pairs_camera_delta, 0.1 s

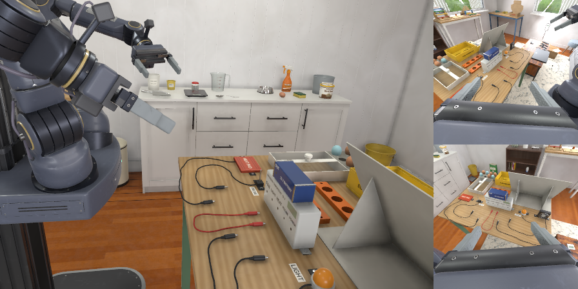R -109 -47 502, 66 44 60, 54 28 -80, 110. L -179 -241 1000, 55 72 -43, -77 24 -59, 110. Base. Camera 524, 6 -93 -37

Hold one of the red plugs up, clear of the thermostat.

R: position x=+1 y=+5 z=-5 rotation rx=+0.3 ry=+0.0 rz=+0.1 | L: position x=+2 y=+2 z=-6 rotation rx=+0.2 ry=+0.1 rz=+0.1 | base forward=-1 left=-38 turn_left=-3.1
